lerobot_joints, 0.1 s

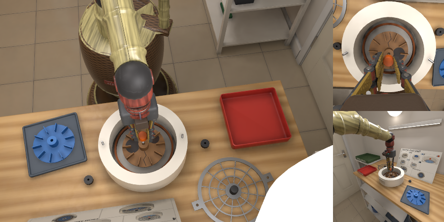R joints -28 13 18 74 0 74 0, 575 289 135, 0 0 -100, 46 -89 0, 24. Torso joints 26. Camera 942 459 1025, -45 -12 -88, -25 97 0
{"j1.pos": -28.0, "j2.pos": 13.1, "j3.pos": 17.7, "j4.pos": 74.4, "j5.pos": -0.1, "j6.pos": 74.3, "j7.pos": 0.3, "grip.pos": 18, "t1.pos": 25.6}

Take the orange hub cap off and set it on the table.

{"j1.pos": -30.8, "j2.pos": 12.3, "j3.pos": 17.2, "j4.pos": 74.5, "j5.pos": -0.1, "j6.pos": 75.7, "j7.pos": 0.3, "grip.pos": 12, "t1.pos": 25.6}
